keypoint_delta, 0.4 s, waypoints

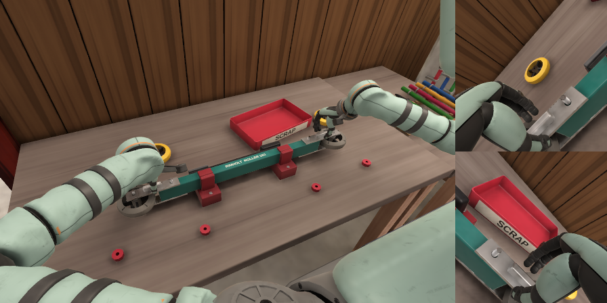R 308 531 677, 0 100 0, -40 0 91, 30, tips 12 18 104, 17 60 105, 3 61 105. L -192 532 455, 0 100 0, 41 0 -91, 30, tips 12 -18 104, 17 -61 106, 3 -60 105. Base. Camera 636, 0 67 74, 100 -1 0

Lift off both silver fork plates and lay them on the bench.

R500500500496500511505500489t501506500i500493500m500493500 L500500500495500512506500487t500493500i500509500m500507500 B500500500
